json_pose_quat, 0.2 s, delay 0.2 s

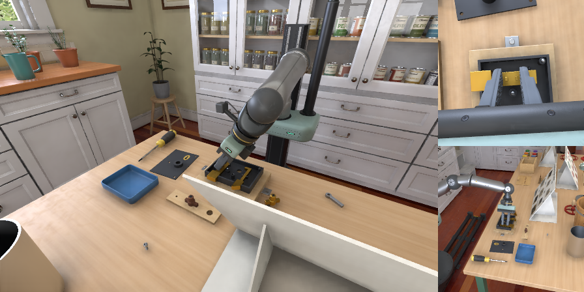R 719 42 50, 0 -50 -87, -100 0 0, 23. Base. Camera 1128 287 397, -73 -45 -52, -52 85 -1
{"arm": {"position": [0.719, 0.042, 0.050], "rotation": [0.185, 0.684, -0.682, 0.182], "gripper": 0.023}, "base": [0.000, 0.000, 0.000]}

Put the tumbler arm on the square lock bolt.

{"arm": {"position": [0.709, 0.084, 0.082], "rotation": [0.095, 0.659, -0.732, 0.145]}}
